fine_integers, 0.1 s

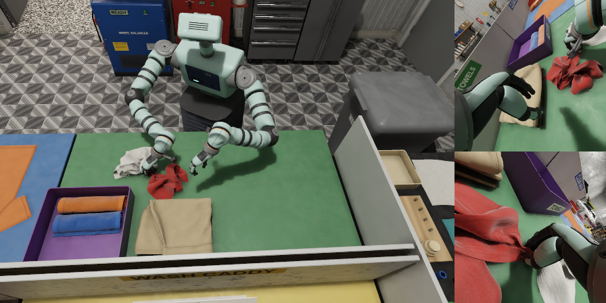R 634 -23 811, 3 -2 -100, 84 -53 4, 7, tips 13 31 102, 18 48 104, 4 53 104. L 597 221 972, 0 0 -100, -89 46 1, 30, tips 13 -18 104, 18 -61 105, 4 -61 105. Base. Camera 1120 531 1953, -54 -20 -81, -41 91 5
63358,-2267,81123,27232,14983,302,672,1329,3102,10226,1771,4788,10366,373,5280,10437,59702,22149,97163,16276,-26841,-76,3045,1265,-1799,10449,1774,-6105,10538,353,-6102,10546,0,0,0

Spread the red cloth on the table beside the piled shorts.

63423,-2343,80878,27205,14961,303,60,1329,3431,10170,1775,4495,10349,372,5098,10386,59757,22129,97148,16274,-26838,-81,3025,1284,-1842,10449,1729,-6087,10537,350,-6135,10551,-7,23,0
